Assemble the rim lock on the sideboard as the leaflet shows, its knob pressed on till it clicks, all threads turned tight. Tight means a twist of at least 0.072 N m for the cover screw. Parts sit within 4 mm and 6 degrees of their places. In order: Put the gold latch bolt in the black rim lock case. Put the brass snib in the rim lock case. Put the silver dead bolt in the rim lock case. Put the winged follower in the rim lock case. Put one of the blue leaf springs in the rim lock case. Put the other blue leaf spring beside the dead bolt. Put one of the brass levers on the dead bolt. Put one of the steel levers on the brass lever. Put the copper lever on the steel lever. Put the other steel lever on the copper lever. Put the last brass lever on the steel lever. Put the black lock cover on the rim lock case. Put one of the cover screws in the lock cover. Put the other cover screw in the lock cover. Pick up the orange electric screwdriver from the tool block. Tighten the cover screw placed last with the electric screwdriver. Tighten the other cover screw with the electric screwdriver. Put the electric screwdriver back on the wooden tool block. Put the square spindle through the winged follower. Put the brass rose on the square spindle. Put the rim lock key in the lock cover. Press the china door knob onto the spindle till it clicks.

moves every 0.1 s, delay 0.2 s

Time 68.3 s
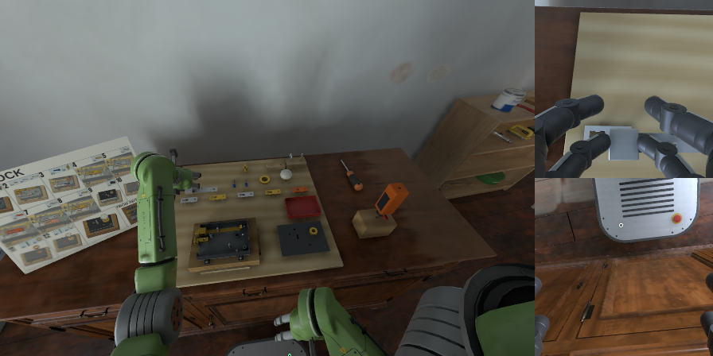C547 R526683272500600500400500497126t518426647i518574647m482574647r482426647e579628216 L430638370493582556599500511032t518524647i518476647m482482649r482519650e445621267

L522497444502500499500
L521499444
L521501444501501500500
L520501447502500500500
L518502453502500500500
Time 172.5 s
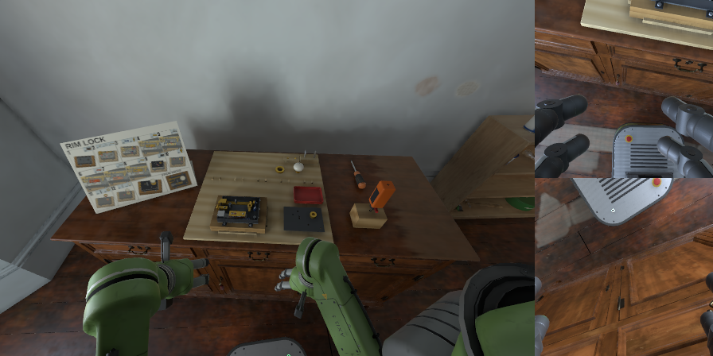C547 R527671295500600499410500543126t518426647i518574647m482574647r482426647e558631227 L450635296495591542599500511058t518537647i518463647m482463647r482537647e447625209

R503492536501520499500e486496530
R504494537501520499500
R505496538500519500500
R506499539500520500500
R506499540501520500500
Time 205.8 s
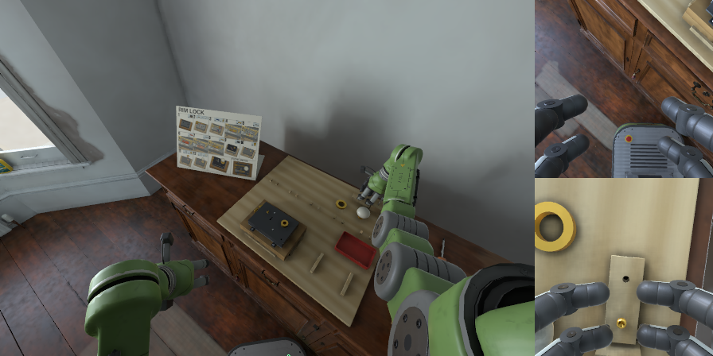C547 R603674386481598512552500586018t518483630i518517631m482517631r482483631e580616310 L450636295495591542599500511058t518537647i518463647m482463647r482537647e447626208

R498498499
hold
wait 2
R498503497
R498507497
R498509497
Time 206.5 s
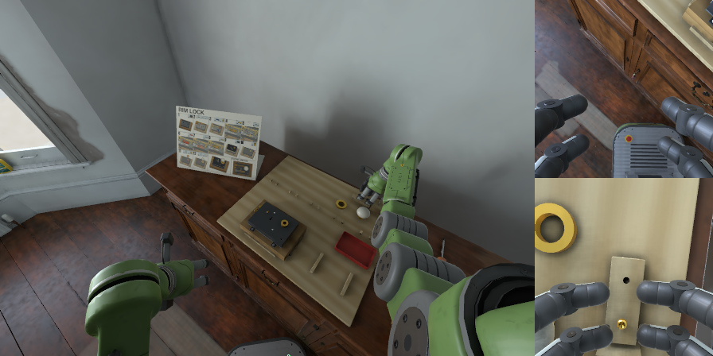C547 R603674386481598512552500586018t518483630i518517631m482517631r482483631e579616310 L450636295495591542599500511058t518537647i518463647m482463647r482537647e447626208

R499507499
R499504499
R499501499
hold
hold
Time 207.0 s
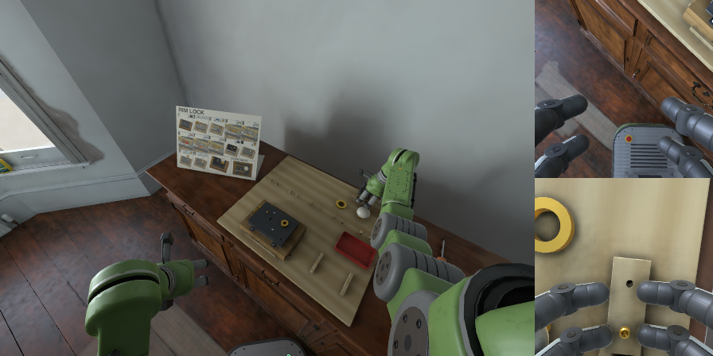C547 R603678385481598511552500586018t518483630i518517631m482517631r482483631e579617309 L450636295495591542599500511058t518537647i518463647m482463647r482537647e446626208

Rt500506500i500495500m500495500r500505500
hold
Rt500505500i500495500m500495500r500505500
Rt500503500i500495500m500495500r500505500
Rt500503500i500495500m500495500r500505500
Rt500503500i500495500m500495500r500505500
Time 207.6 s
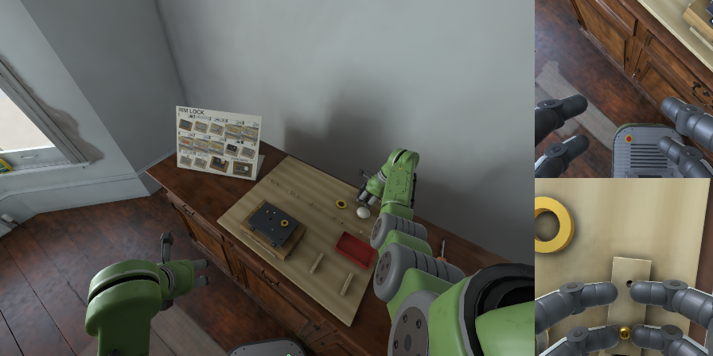C547 R603678385481598512552500586007t518489630i518512631m482512630r482489630e579617309 L450636295495591542599500511058t518537647i518463647m482463647r482537647e447626208

Rt500504500i500495500m500501500r500499500
Rt500504500i500496500
Rt500499500i500499499m500498499r500502499
Rt500500498i500497497m500495498r500505498
hold
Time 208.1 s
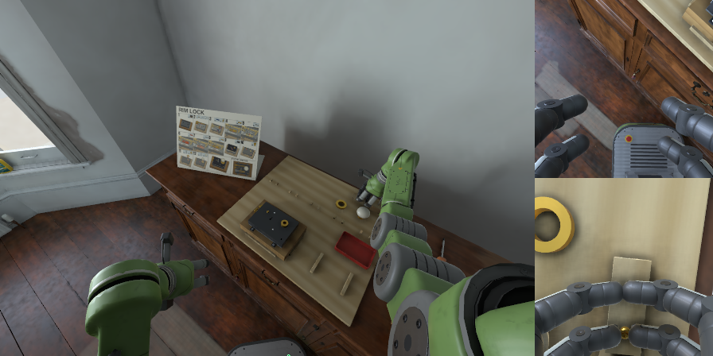C547 R603678385481598512552500586000t518493631i518506631m482511630r482490630e579617309 L450636295495591542599500511058t518537647i518463647m482463647r482537647e447626208

Rt500502499i500496498m500495498r500506498
Rt500501499i500498499m500496498r500505498
R499497499
R499492499
R499487499t500501500r500504498
R499484499
R499478498
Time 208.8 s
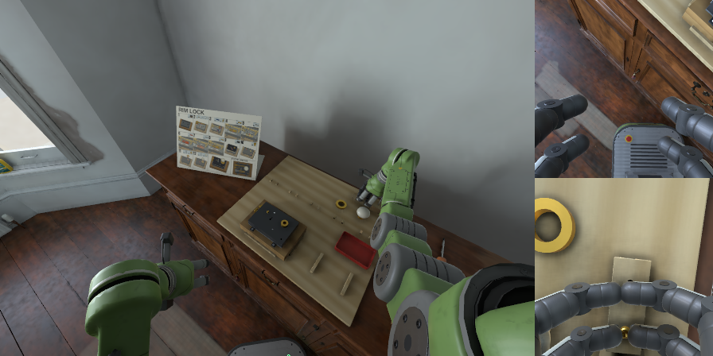C547 R603677385481598512552500586000t518492630i518505630m482510631r482491631e579617309 L450636295495591542599500511058t518537647i518463647m482463647r482537647e447626208

R499470498
R495465496500499500500
R486465492
R473473486499497500500
R461486479499496500500
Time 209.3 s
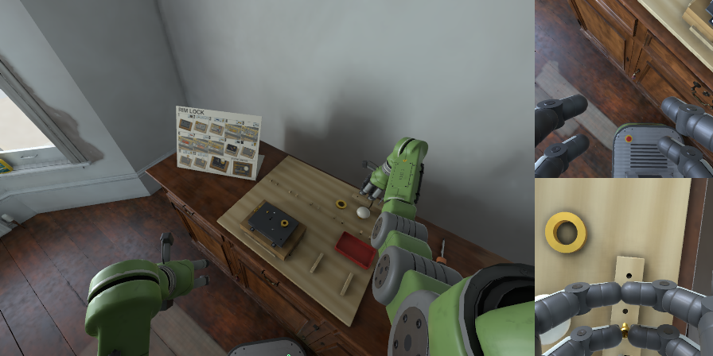C547 R602665385481598512551499586000t518492630i518505630m482510631r482491631e579616309 L450636295495591542599500511058t518537647i518463647m482463647r482537647e446626208

R452496474499495500500
R449500472499494501500
R449499473499494501500
R450500473499494501500
R450500472499495501500
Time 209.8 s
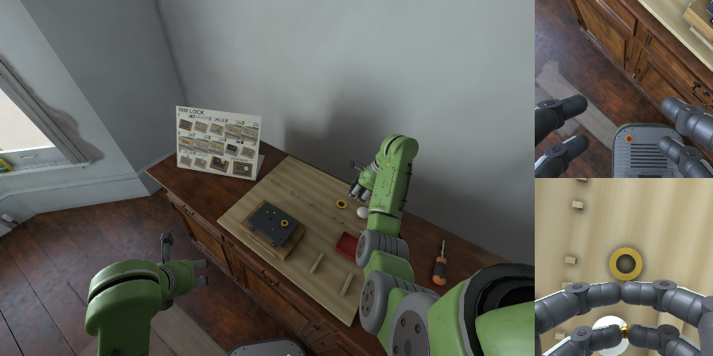C547 R583658375481598511546499589000t518492630i518505630m482510631r482491631e569626301 L450636295495591542599500511058t518537647i518463647m482463647r482537647e447625208

R450501472499495501500
R449500472499494500500
R450500473499494500500
R450500473499495501500
R450501473499495501500
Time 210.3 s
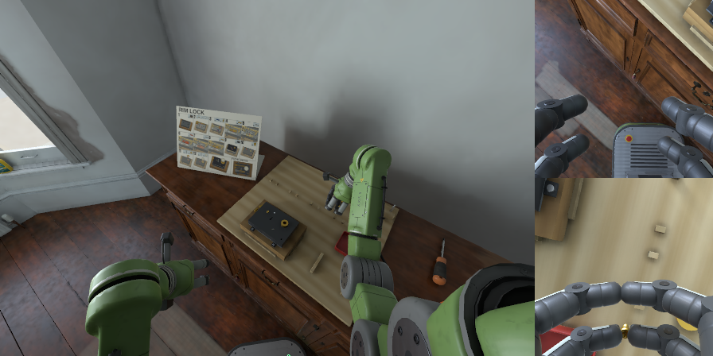C547 R558658361480598509537499593000t518492630i518505630m482510631r482491631e556629287 L450636295495591542599500511058t518537647i518463647m482463647r482537647e447626208

R450501472499494501500
R450501472499494501500
R451500472499494501500
R451500473499495500500
R453501474500495500500
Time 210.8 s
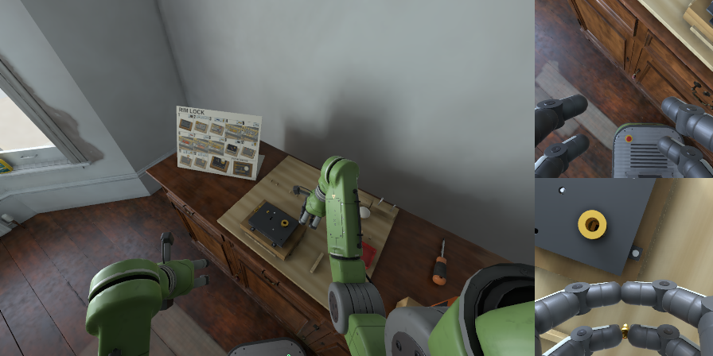C547 R532658348479598507528499596000t518492630i518505630m482510631r482491631e547631274 L450636295495591542599500511058t518537647i518463647m482463647r482537647e447626208

R456501476500495501500
R466505481499496501500
R480510489
R491511495500499501500
R498507498
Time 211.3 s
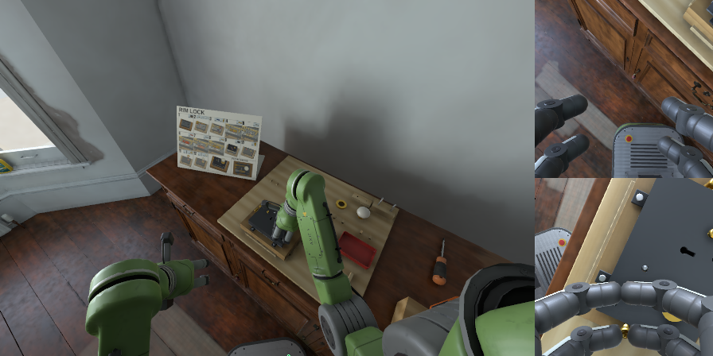C547 R510659336479598505520499598000t518492630i518505630m482510631r482491631e543634268 L450636296495591542599500511058t518537647i518463647m482463647r482537647e447626208

hold
hold
hold
hold
hold
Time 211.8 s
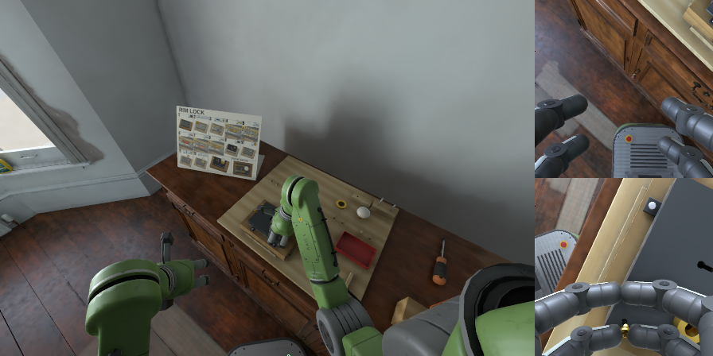C547 R508662335478598505519499598000t518492630i518505630m482510631r482491631e542637267 L450636296495591542599500511058t518537647i518463647m482463647r482537647e447626208

R501500499
hold
hold
Re502480493
Re502480493
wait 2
R499501499
R498503499500501500500
R498504499
R499503499e501500498
Re501499498
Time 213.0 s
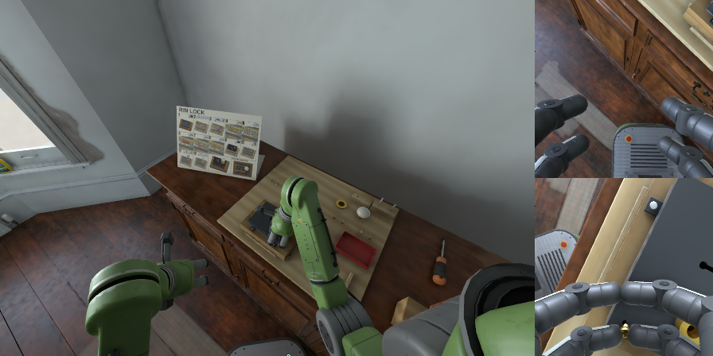C547 R507663334479598505520500598000t518492630i518505630m482510631r482491631e542637267 L450636296495591542599500511058t518537647i518463647m482463647r482537647e447626208

R501501499
hold
hold
R500500500
hold
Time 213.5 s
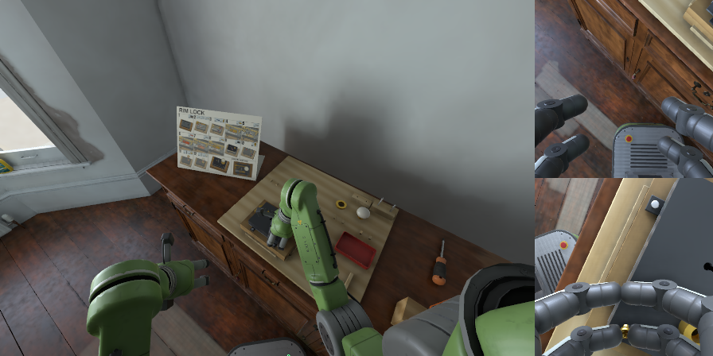C547 R507664334478598505520500598000t518492630i518505630m482510631r482491631e542638266 L450636296495591542599500511058t518537647i518463647m482463647r482537647e447626208

hold
R500501499
R500502499
R500502499
hold
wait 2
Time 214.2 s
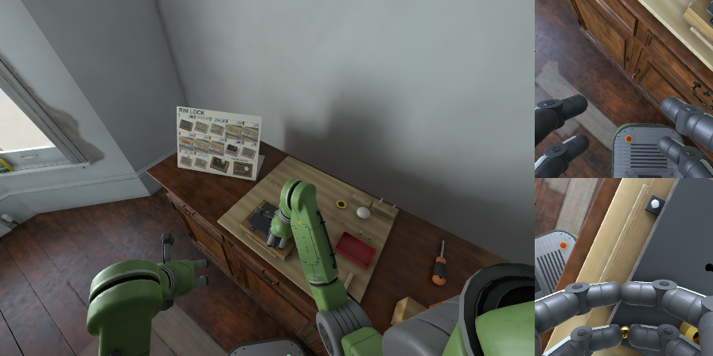C547 R507665334478598505520500598000t518492630i518505630m482510631r482491631e542639266 L450636296495591542599500511058t518537647i518463647m482463647r482537647e447626208

Rt500500499i500499499r500503498
Rt500497500i500504500m500501499r500499499
Rt500492501i500510501m500505500r500494500
Rt500492501i500511501m500507500r500493500
hold
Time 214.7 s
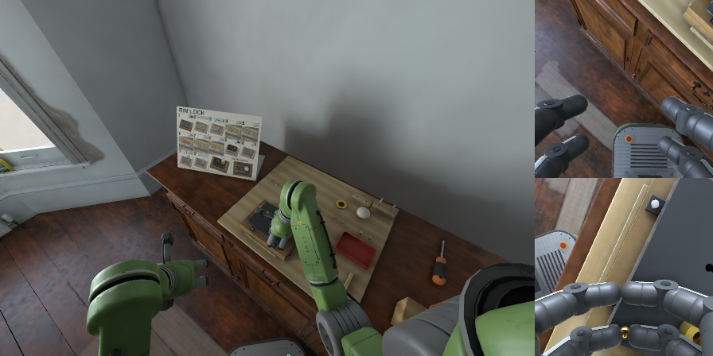C547 R507665334478598505520500598001t518490630i518507630m482510630r482490630e542639266 L450636296495591542599500511058t518537647i518463647m482463647r482537647e447626208

hold
hold
Rr500499500
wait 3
R501497499
R500493499
R500490499
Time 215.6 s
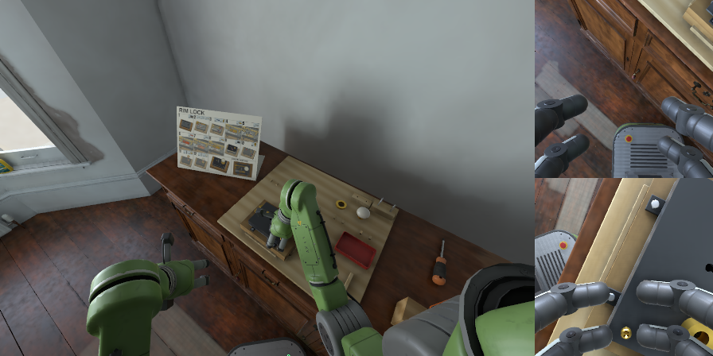C547 R507665334478598505520500598018t518483631i518517631m482517630r482483631e542639266 L450636296495591542599500511058t518537647i518463647m482463647r482537647e447626208

R500487499
R501486499
R500487500
R500492500
R500496499
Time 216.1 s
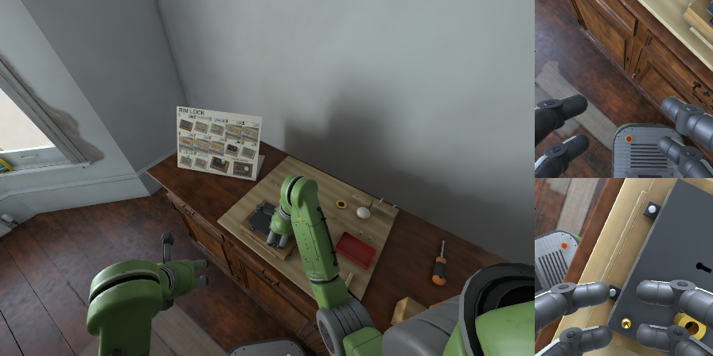C547 R507660334478598505520499598018t518483631i518517631m482517630r482483631e542635267 L450636296495591542599500511058t518537647i518463647m482463647r482537647e447626208

Re502495496
hold
hold
hold
B498505496
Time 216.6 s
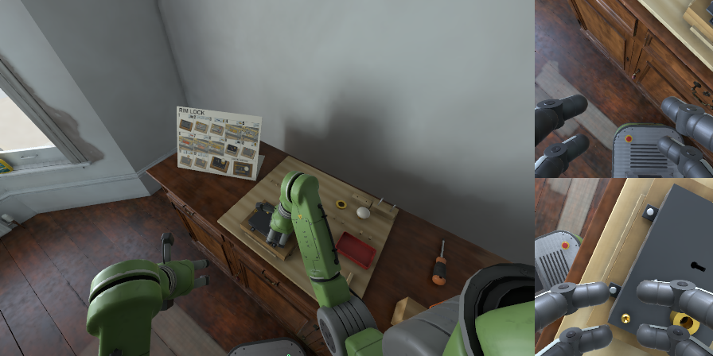C547 R507658334479598505520500598018t518483631i518517631m482517630r482483631e542633267 L450636295495591542599500511058t518537647i518463647m482463647r482537647e447626208

B495513489
B492524481
B489534475
B487543468
B484550462
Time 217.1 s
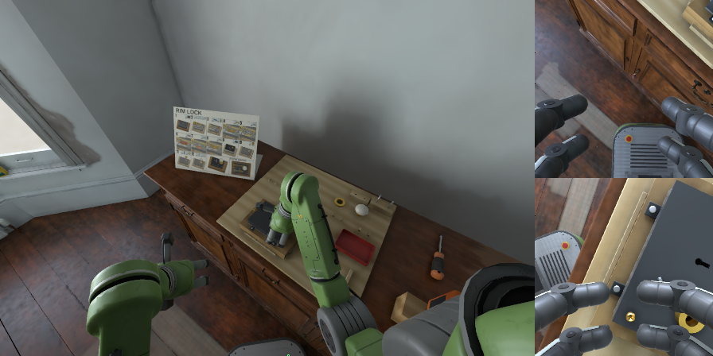C547 R506658334478597505520500598018t518483631i518517631m482517630r482483631e540633266 L449636295495591542599501511058t518537647i518463647m482463647r482537647e445626207

B483556457
B481561454
B481564451
B481565450
B481564451
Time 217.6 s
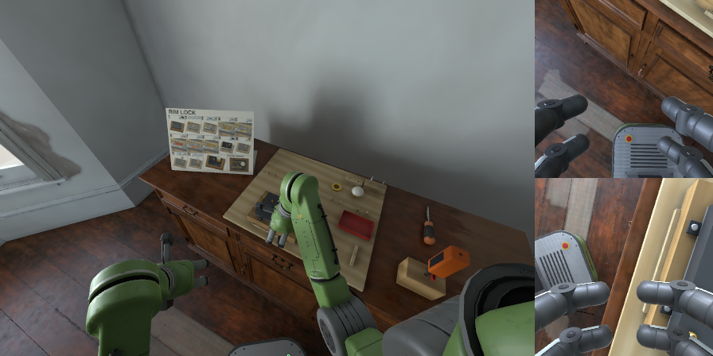C547 R507658335478598505520499598018t518483631i518517631m482517630r482483631e542633267 L450636296495591542599500511058t518537647i518463647m482463647r482537647e447626209

B481562453
B482558455
B484553459
B486546465
B488537471
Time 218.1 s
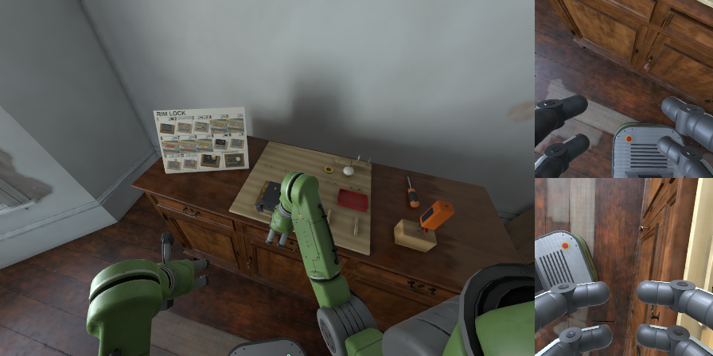C547 R507658335479598505520499598018t518483631i518517631m482517630r482483631e543633268 L450636296495591542599500511058t518537647i518463647m482463647r482537647e448626209

B491528478
B494518486
B497508494
hold
hold
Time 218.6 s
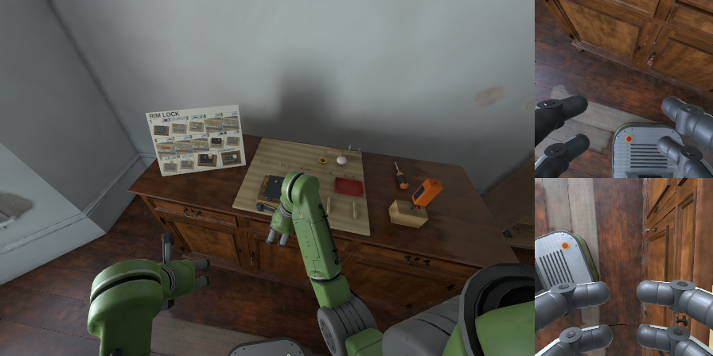C547 R508658335479598505520499598018t518483631i518517631m482517630r482483631e544633268 L451636296495591542599500511058t518537647i518463647m482463647r482537647e448626209

hold
hold
hold
hold
Rt500495505i500505505m500505505r500495505
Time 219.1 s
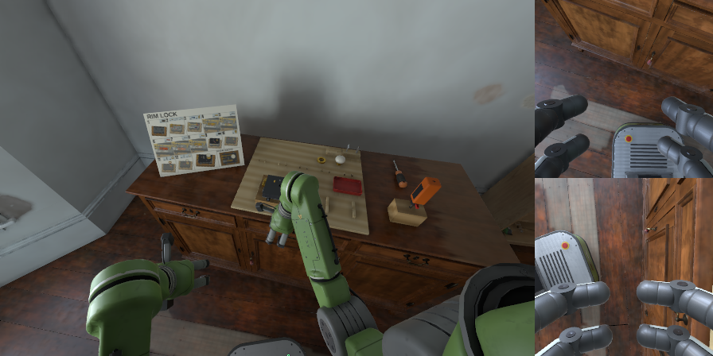C547 R507658334478597505520500598018t518483631i518517631m482517630r482483631e541633267 L449636295495591542599500511058t518537647i518463647m482463647r482537647e446626208

Rt500482513i500522515m500522515r500478515
Rt500459517i500542517m500542517r500458517
Rt500456510i500547509m500547509r500453509
Rt500466502m500530502r500469502
Rt500482498i500517498m500517498r500483498
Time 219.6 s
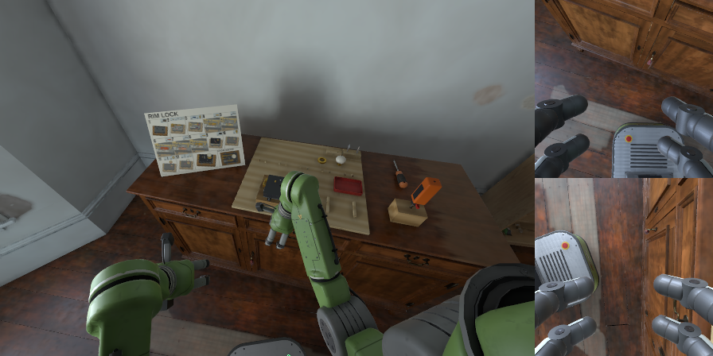C547 R507658334479598505520499598045t518470641i518531643m482531642r482469642e542633267 L450636296495591542599500511058t518537647i518463647m482463647r482537647e447626208

Ri500507498
Rm500504499r500497499
R501499500t500504500i500499500m500498500r500501500
R508498503500500499500t500510500i500493500m500492500r500507500
R517497508t500512500i500488500m500488500r500511500e503490502
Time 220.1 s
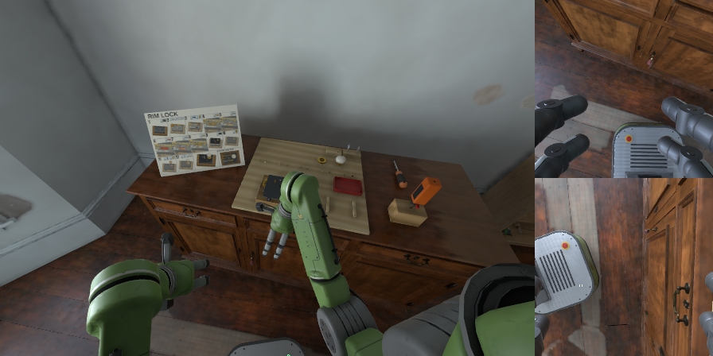C547 R507658334479598505520499598126t518426647i518574647m482573647r482427647e542633267 L450636296495591542599500511058t518537647i518463647m482463647r482537647e447626208

R528494514499500498500t500509499i500489499m500489499r500510499e505481504
R537492519499501496500t500506499i500490499m500490499r500509499e506474508
R545491523499501495500t500505500i500489500m500489500r500510500e507472511
R548489525500500495500t500505500i500488500m500488500r500511500e508470514
R550489526500500495500t500506500i500487500m500488500r500512500e509473518
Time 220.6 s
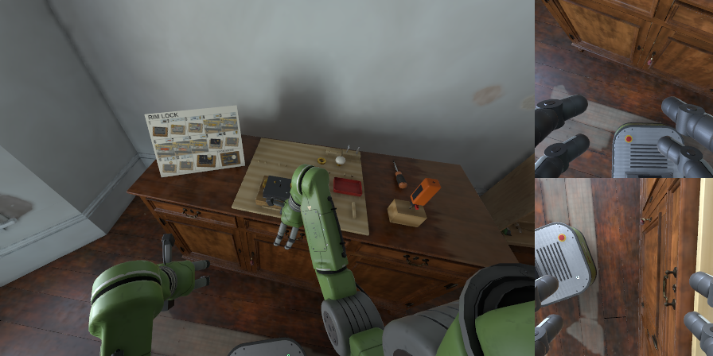C547 R518657340482598504521500598102t518441647i518559646m482558647r482440647e544627269 L450637296495591542599500511058t518537647i518463647m482463647r482537647e447626208

R550489526499501495500t500507500i500488500m500488500r500511500
R550489526499501495500t500508500i500495500m500495500r500510500
R550489526500501495500t500508500i500495500m500495500r500505500
R550490525500501495500t500509500r500504500
R551490524500500495500t500498500i500497500m500497500r500503500
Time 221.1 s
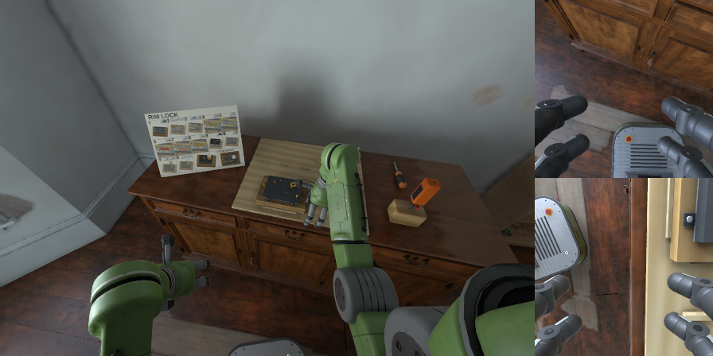C547 R543652353489599502521501598075t518451647i518542647m482541647r482457647e548614279 L450637296495591542599500511058t518537647i518463647m482463647r482537647e447626208

R552490522500500495500t500502500i500491499m500492499r500509499
R554491519500501495500t500504500i500499500m500499500r500501500
R555492516500501496500t500505500i500497500m500497500r500503500e521485521
R555493514500500497500t500503500i500504501m500504501r500496501e522487519
R556495512501500497500i500503500m500503500r500497500e524489518
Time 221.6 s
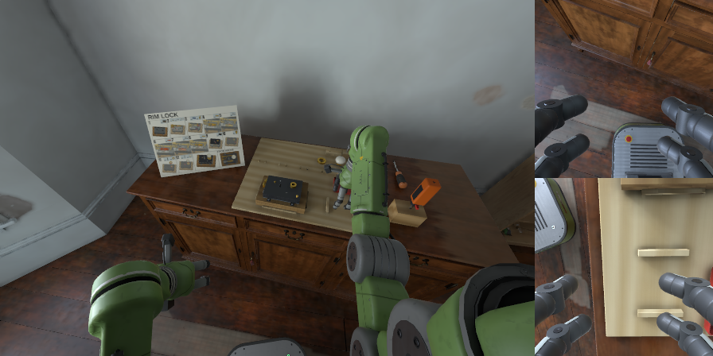C547 R570647365496600500522501597062t518458647i518536646m482535646r482465646e557607293 L450637295495591542599500511058t518537647i518463647m482463647r482537647e447626208

R556496510e526491516
R557497507i500501500e527490515
R557497504e528489513
R554498503
R548498502
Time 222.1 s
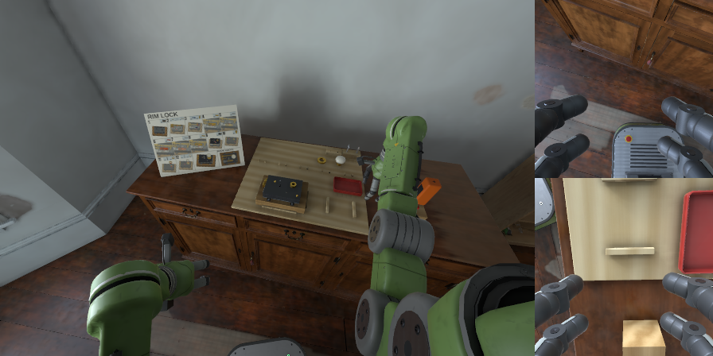C547 R599645371499600499523501597062t518461647i518539646m482539646r482461647e570599302 L450636295495591542599500511058t518537647i518463647m482463647r482537647e447626208

R538499501
R526498500
R513498500
hold
R499499499500500499500
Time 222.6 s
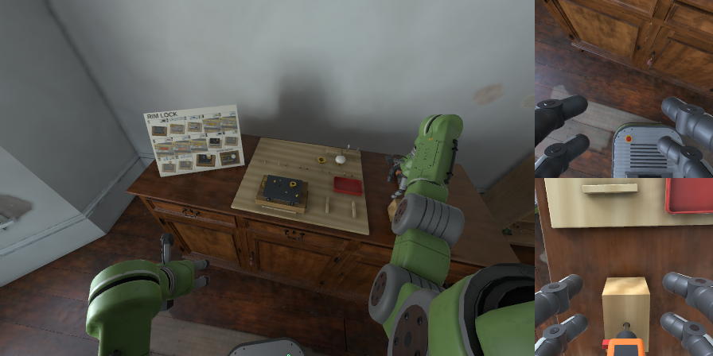C547 R621645372499600500523501597063t518461647i518539647m482539646r482461647e582594307 L450636295495591542599500511058t518537647i518463647m482463647r482537647e446626208

hold
Rt500502500i500498500m500498500r500502500
R505500498
R512501495t500505499i500492499m500492499r500508499
R518502493t500504500i500496500m500496500r500504500
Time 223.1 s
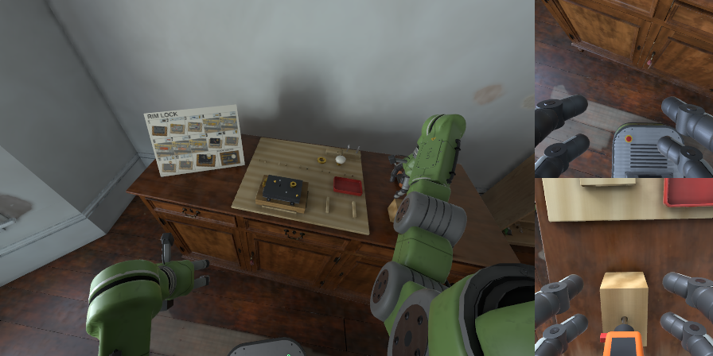C547 R622645372500600500523500597062t518461647i518539647m482539646r482461647e583594307 L450636295495591542599500511058t518537647i518463647m482463647r482537647e447626208

R522503492t500504500i500496500m500496500r500505500
R523504492t500501500i500500501m500500501r500500501
R522503492r500499500
R520503493i500501500m500501500
R518503493
